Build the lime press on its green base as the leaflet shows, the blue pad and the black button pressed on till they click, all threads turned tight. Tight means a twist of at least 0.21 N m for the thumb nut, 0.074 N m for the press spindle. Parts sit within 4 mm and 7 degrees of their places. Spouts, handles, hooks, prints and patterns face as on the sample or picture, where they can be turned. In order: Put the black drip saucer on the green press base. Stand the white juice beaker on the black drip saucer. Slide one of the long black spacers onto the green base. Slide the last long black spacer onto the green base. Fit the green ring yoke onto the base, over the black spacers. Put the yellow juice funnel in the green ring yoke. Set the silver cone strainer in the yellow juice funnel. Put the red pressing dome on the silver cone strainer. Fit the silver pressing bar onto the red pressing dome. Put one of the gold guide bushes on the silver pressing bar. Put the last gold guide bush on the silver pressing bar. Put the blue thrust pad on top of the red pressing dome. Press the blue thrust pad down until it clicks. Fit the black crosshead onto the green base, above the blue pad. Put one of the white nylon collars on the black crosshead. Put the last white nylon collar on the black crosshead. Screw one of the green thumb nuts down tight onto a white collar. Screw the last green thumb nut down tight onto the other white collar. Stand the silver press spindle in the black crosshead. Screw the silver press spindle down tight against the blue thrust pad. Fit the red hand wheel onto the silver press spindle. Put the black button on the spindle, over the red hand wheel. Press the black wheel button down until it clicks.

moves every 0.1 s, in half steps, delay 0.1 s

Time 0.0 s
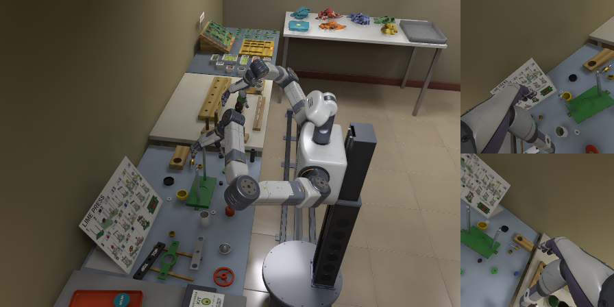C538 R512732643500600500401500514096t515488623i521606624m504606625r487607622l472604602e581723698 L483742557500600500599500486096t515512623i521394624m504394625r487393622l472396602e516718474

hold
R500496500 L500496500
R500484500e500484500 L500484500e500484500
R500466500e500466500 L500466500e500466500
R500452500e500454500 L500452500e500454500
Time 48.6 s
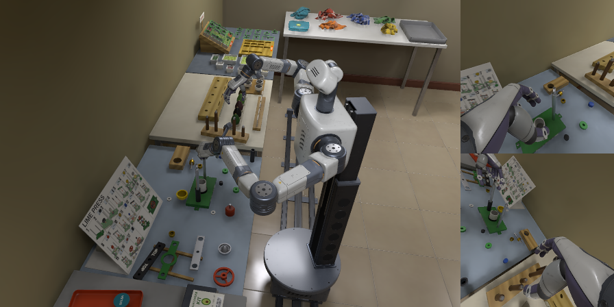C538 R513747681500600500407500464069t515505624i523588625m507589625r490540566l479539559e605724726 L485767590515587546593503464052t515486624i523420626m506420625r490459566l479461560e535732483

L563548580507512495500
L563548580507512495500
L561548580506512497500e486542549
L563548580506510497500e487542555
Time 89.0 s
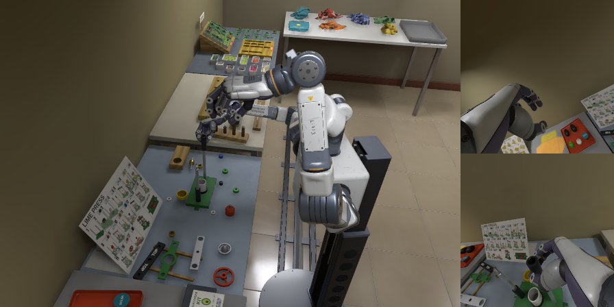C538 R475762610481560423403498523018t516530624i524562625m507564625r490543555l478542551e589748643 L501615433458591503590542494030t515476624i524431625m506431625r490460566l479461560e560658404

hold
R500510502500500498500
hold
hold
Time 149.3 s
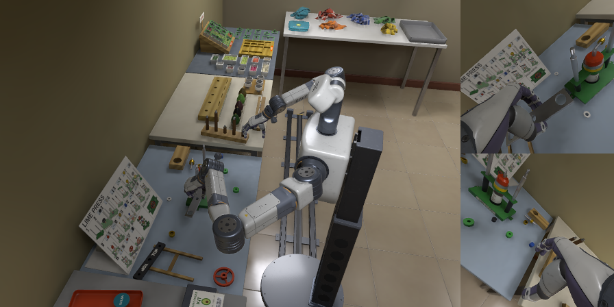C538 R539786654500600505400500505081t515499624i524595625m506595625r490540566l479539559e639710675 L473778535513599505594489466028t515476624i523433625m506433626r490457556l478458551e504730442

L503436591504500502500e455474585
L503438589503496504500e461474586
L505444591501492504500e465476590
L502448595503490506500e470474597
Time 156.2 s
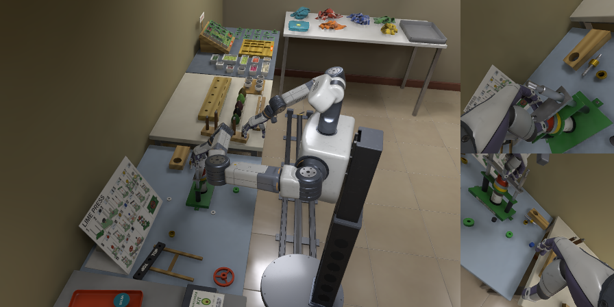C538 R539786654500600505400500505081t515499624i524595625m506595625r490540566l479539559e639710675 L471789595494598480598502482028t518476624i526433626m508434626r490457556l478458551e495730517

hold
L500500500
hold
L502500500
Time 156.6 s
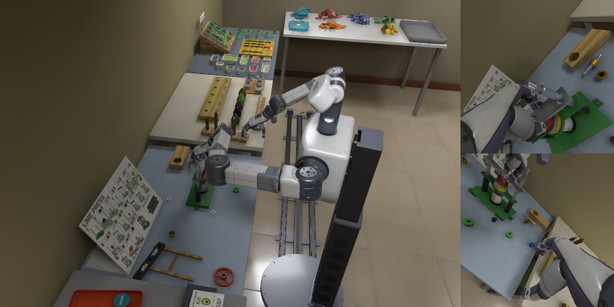C538 R539786654500600505400500505081t515499624i524595625m506595625r490540566l479539559e639710675 L471789595494598480598502482028t516476624i525433626m508433626r490457556l478458551e495730517

hold
hold
hold
L500496500500496498500
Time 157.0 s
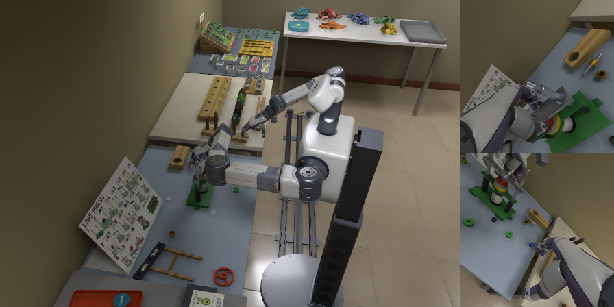C538 R539786654500600505400500505081t515499624i524595625m506595625r490540566l479539559e639710675 L471789595494598480598502482028t516476624i525434626m508433626r490457556l478458551e495730517

L500496502500494498500
hold
hold
hold
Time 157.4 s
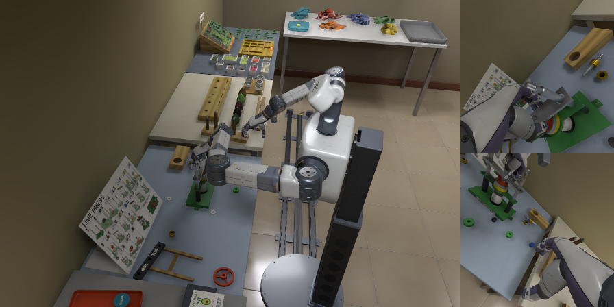C538 R539786654500600505400500505081t515499624i524595625m506595625r490540566l479539559e639710675 L471789595496598481599501484028t516476624i525434626m508433626r490457556l478458551e495730517

L500498498t502477494i498511497m498512495
L500496500t499500500i500501500m500501500
L502496500t500502500i500498500m500498500
Lt500503499i500495500m501495500
Lt500507499i500490499m500490499r500501502l500501501
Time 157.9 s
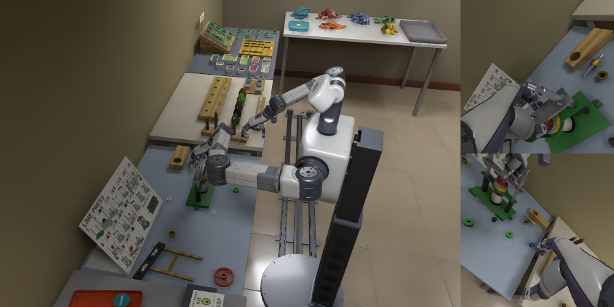C538 R539786654500600505400500505081t515499624i524595625m506595625r490540566l479539559e639710675 L471789595495598481599502484033t516480625i526432626m508432626r490457556l478458551e495730517

L500496500t499512499i499485499m499485499r500504504l500500503
L501472504t499508500i499490500m499490499r500501505l500501504
L501444506t499503500r500501503e498466502
L500422484502506502500i499500500m499500500r500499505l501503504e487452474
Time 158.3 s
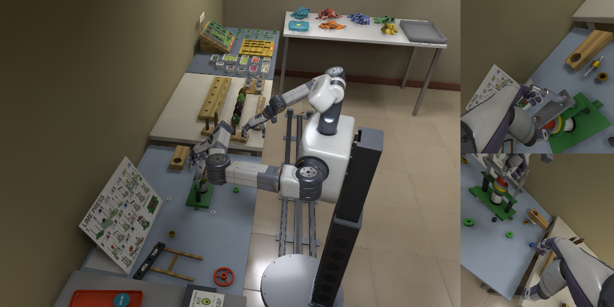C538 R539786654500600505400500505081t515499624i524595625m506595625r490540566l479539559e639710675 L472785596495598481599502484056t515489624i525418625m507418625r490459560l478459554e495729518

L496414455504510502500l501502503e478448437
L491416428504514502500l501501503
L486426416504518502500t500499500r500500502
L480450405506522501500l500500502
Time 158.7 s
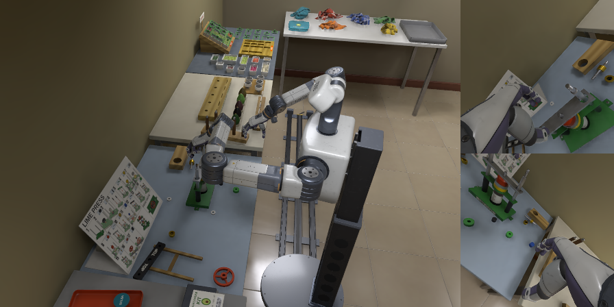C538 R539786654500600505400499505081t515499624i524595625m506595625r490540566l479539559e639710675 L470768586492598483597504476055t515488624i524419625m506418625r490459564l479461558e491719507

L472478402510524499500r500501501l500500501
L465518405513526496500r500501501e505518360
L461550412513528492500e517530367
L459574424511526489500
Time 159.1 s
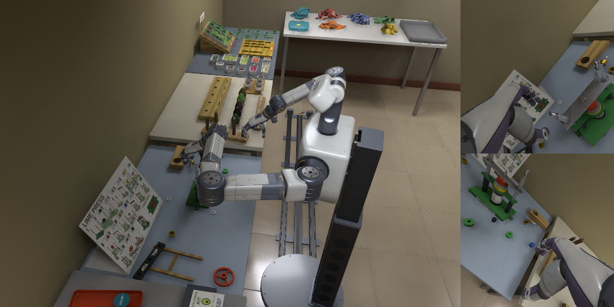C538 R540786654500600505400499505081t515499624i524595625m506595625r490540566l479539559e639710675 L464766566491599493591505459054t515488624i524419625m506418625r490460566l479461559e490718479

L460586437512522487500
L461590443512522487500
L461590441511520489500
L464588437511520489500e529530443
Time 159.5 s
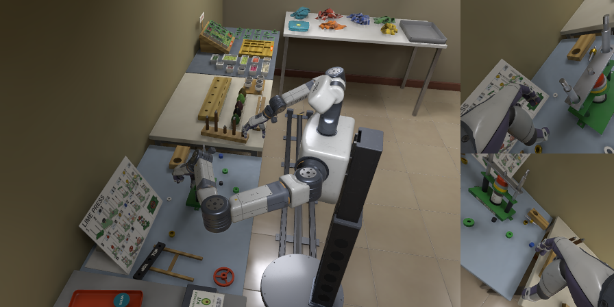C538 R539786654500600505400499505081t515499624i524595625m506595625r490540566l479539559e639710675 L457782554498600501584502446054t515488624i524419625m506418625r490460566l479461559e495728459

L464584433509518489500e526522455
L465582427509518489500e525520459
L465580423511518489500e525522463
L467572421511516489500
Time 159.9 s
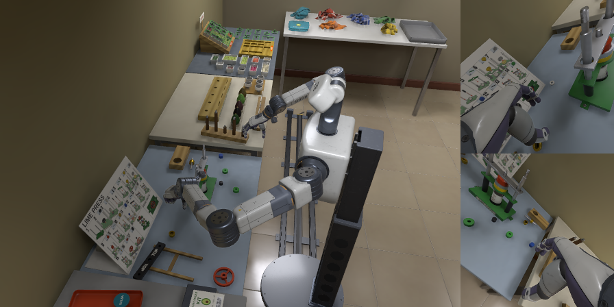C538 R539786654500600505400499505081t515499624i524595625m506595625r490540566l479539559e639710675 L449802539508599508575499434054t515488624i524419625m506418625r490460566l479461559e501734449

L470570420511514491500
L475558428509512493500
L481544441507510495500
L490522467504506497500
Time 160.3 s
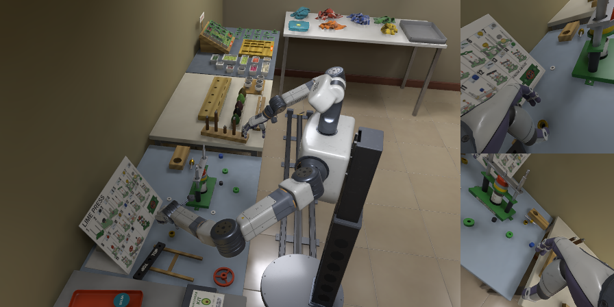C538 R539786654500600505400499505081t515499624i524595625m506595625r490540566l479539559e639710675 L443814524515598514569500428054t515488624i524419625m506418625r490460566l479461559e505740444

hold
hold
hold
hold
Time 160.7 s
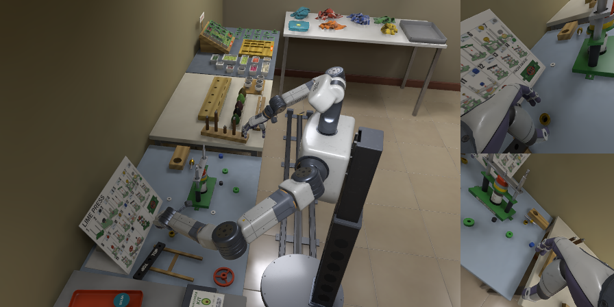C538 R540786654500600505400500505081t515499624i524595625m506595625r490540566l479539559e639710675 L442817520517597515567500426054t515488624i524419625m506418625r490460566l479461559e506742443

hold
L500502500
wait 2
L500500502
hold
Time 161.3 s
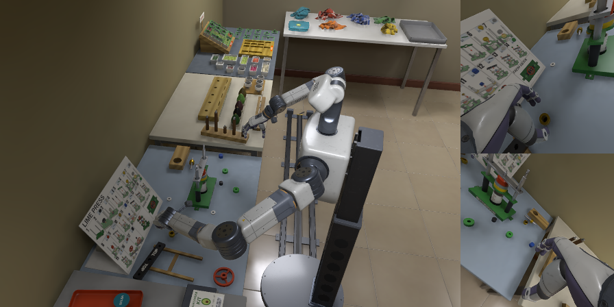C538 R539786654500600505400500505081t515499624i524595625m506595625r490540566l479539559e639710675 L442817520517597515567500426054t515488624i524419625m506418625r490460566l479461559e506742443

L500504500t500495500i500505500m500505500
L500520498
L502536498t500495500i500505500m500505500
L500540498500502500500t500496500i500505500m500505500
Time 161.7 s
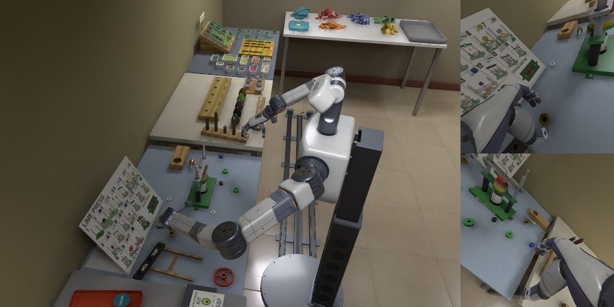C538 R540786654500600505400500505081t515499624i524595625m506595625r490540566l479539559e639710675 L442819520517597515567500426047t515485624i524422625m506422625r490460566l479461559e506743443

L500532500t500496500i500505500m500505500
L500526500i500504500m500505500
L500520500t500497500i500504500m500505500
L500512500t500497500i500504500m500505500
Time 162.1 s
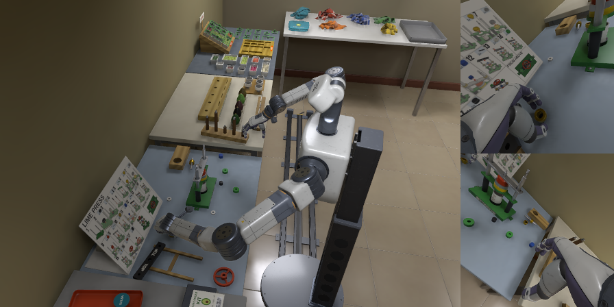C538 R539786654500600505400500505081t515499624i524595625m506595625r490540566l479539559e639710675 L442826520517597515566500425037t515480624i524428625m506428625r490460566l479461559e506747446

Lt500497500i500504500m500505500
Lt500497500i500504500m500505500
Lt500497500i500504500m500505500
Lt500497500i500504500m500505500
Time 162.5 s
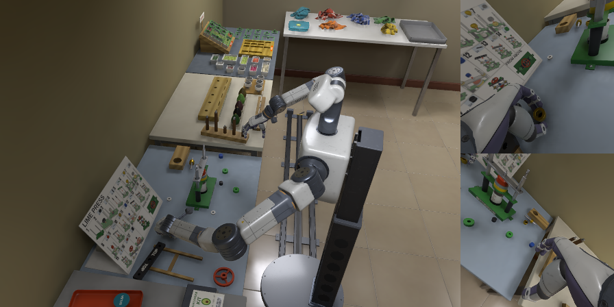C538 R539786654500600505400500505081t515499624i524595625m506595625r490540566l479539559e639710675 L442827520517597515567500425029t515477624i524433625m506434625r490460566l479461559e506748446

Lt500501500i500504500m500505500
Li500504500m501500500
Li500504500
Li500505500
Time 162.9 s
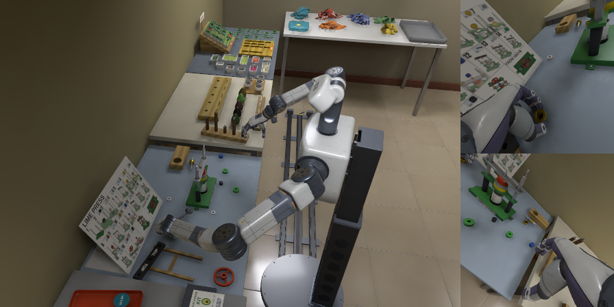C538 R539786654500600505400500505081t515499624i524595625m506595625r490540566l479539559e639710675 L442827520517597515566500425025t515478624i524437625m506438626r490460566l479461559e506748446

Lt500497500i500501500m499502499
Lt500491499i499502499m499505499r500500498l500500499
Lt500490499r500500497l501500497
L500502500t501490498i499504498m500505498
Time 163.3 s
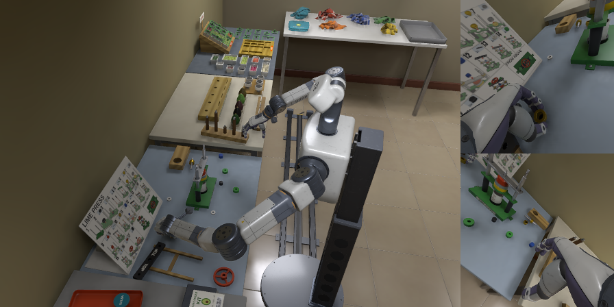C538 R539786654500600505400500505081t515499624i524595625m506595625r490540566l479539559e639710675 L442827520517597515566500425023t515477624i524439626m506438625r490460566l479461559e506748446

Lt501490498i499505498r500500497l501499497
Lt501489497i499506498m500506497r500500497l501499497
Lm500505498
Lr500500497l500500498
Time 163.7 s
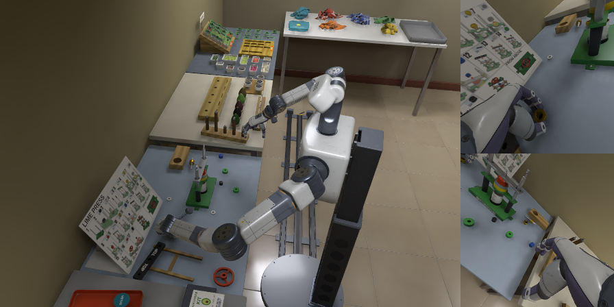C538 R540786654500600505400500505081t515499624i524595625m506595625r490540566l479539559e639710675 L442827520517597515567500425022t516475624i524439625m506439625r490460562l479461556e506748446

Lt500489498l500500498
hold
L500498500r500499498l500499498
L500486500
L500470500e497474490
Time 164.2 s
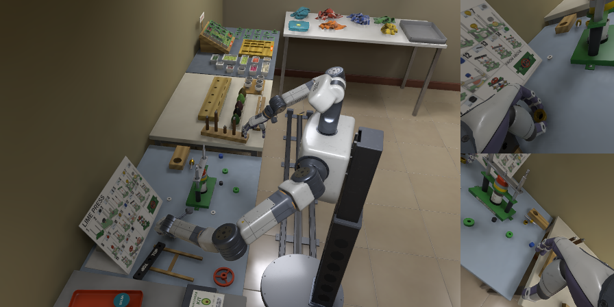C538 R539786654500600505400500505081t515499624i524595625m506595625r490540566l479539559e639710675 L442827520517597515566500425022t516476624i524439625m506439625r490459558l479460552e506748446

L500442500i499505499r499499499l500499499
L500418500
L501404504t500487497i499506498m500506498
L505400511t500486496m500507497r500499499
